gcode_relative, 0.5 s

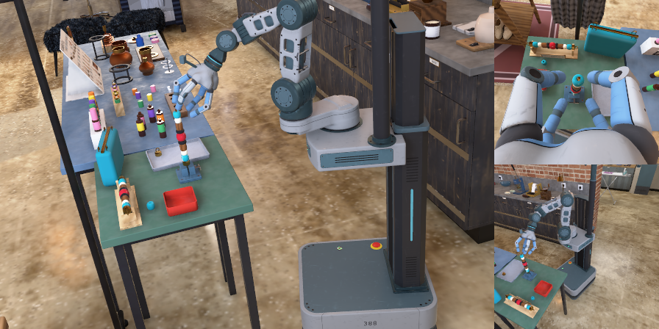R 573 40 266, 65 19 -74, -24 -87 -43, 59, tips 0 -39 157, 39 0 158, 0 39 158, -39 0 157. Base. Camera 174 1872 1013, 10 -87 -47, -99 -5 -12

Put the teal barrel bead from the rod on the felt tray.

G91 G1 X33.2 Y8.6 Z-2.1 A2.9 B-1.2 C-2.5 S60.1
